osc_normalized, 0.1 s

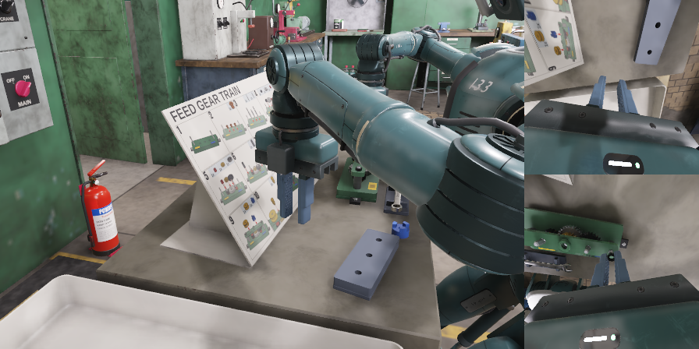R 315 -224 962, 0 0 -100, 38 -92 0, 12. L 380 289 987, -1 0 -100, -93 37 1, 22. Base. Camera 260 812 1274, 29 -88 -39, -95 -30 -2

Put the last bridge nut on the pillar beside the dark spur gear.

[-0.002, 0.002, -0.011, -0.001, -0.001, 0.024, 1.00, 0.000, 0.000, 0.000, 0.000, 0.000, 0.000, 0.60, 0.000, 0.000, 0.000]
